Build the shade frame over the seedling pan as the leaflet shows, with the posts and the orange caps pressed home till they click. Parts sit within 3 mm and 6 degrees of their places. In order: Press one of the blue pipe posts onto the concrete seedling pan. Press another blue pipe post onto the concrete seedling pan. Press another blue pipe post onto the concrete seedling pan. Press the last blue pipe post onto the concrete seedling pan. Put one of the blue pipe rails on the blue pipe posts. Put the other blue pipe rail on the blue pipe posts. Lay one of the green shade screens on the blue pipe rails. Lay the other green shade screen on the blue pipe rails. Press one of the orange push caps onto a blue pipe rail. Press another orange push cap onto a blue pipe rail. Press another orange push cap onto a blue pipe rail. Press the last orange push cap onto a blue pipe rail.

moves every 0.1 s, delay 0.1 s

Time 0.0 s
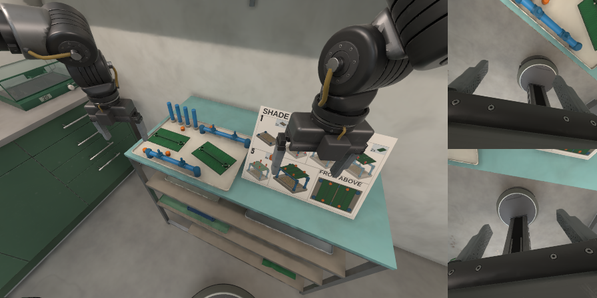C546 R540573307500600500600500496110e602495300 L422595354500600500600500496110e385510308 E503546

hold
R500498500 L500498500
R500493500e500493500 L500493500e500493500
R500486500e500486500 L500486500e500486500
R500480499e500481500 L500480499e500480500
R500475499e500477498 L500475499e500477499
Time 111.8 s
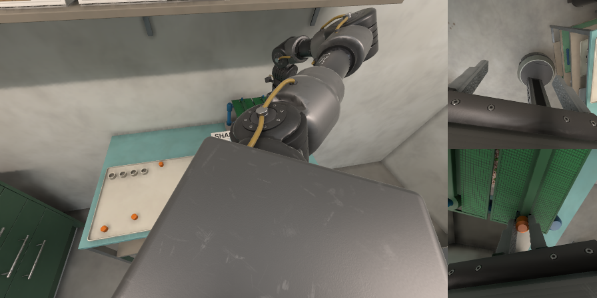C550 R558641422500600501576499565021e575541372 L360594194500600500533500594110e394509146 E430551

R500502500499500500516
R500501500
hold
hold
R500497499
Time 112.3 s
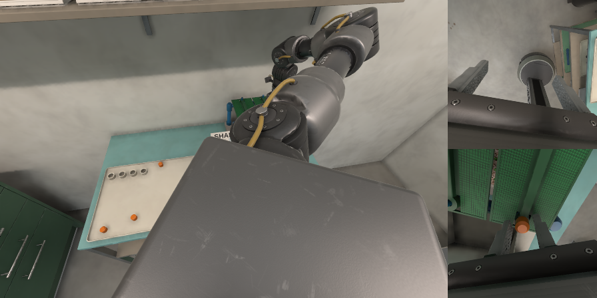C551 R557641421500600500576500565037e575540370 L360594194500600500533500594110e394508144 E430551

R500490499
R500483498
R497483491
R491486482500500501500e513495488
R480491472501500501500e516497485
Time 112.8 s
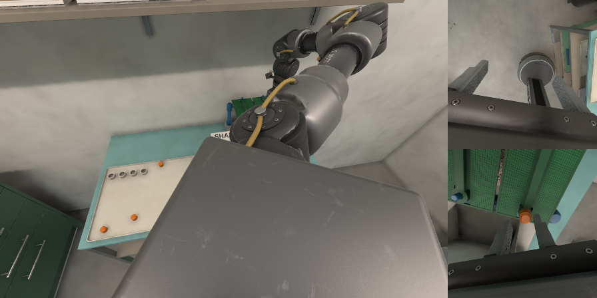C551 R556635418500600500576500565037e577537368 L360594194500600500533500594110e394508144 E430551

R468494466502500502500e514500487
R458498470502500502500e506503495
R450501478502500502500e495507506
R446505488502500502500
R443507497502500503500
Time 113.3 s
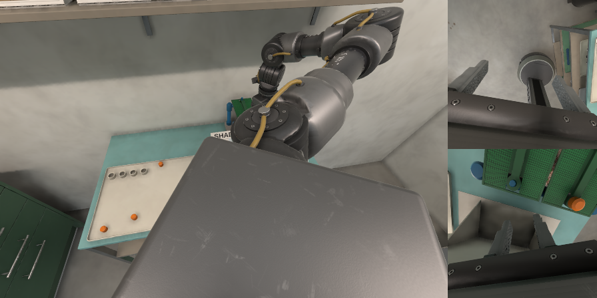C551 R536633404497600504576499565037e581538365 L360594194500600500533500594110e393508145 E430551

R442508503502500503500
R444508506502500502500
R445509507502500502500
R444509508503500503500
R444509507503500503500
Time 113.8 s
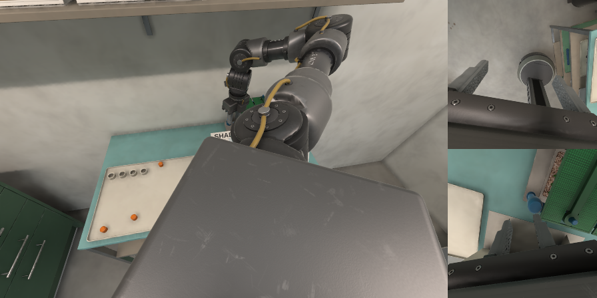C551 R506637406493599508576500565037e565544378 L360594194500600500533500594110e394508145 E430551

R444510507503500502500
R445511504502500502500
R444512502503500502500
R445512499503500503500
R446512494503499503500
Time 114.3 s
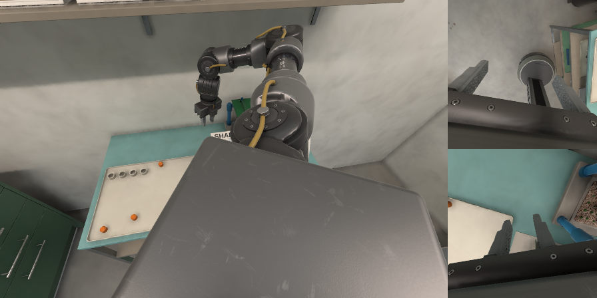C551 R476643408489599513576500565037e541552387 L360594194500600500533500594110e394508145 E430551

R448512489503500502500e456511507
R448513485503500502500
R449513481503500503500
R452516476503500502500
R454517472503500502500
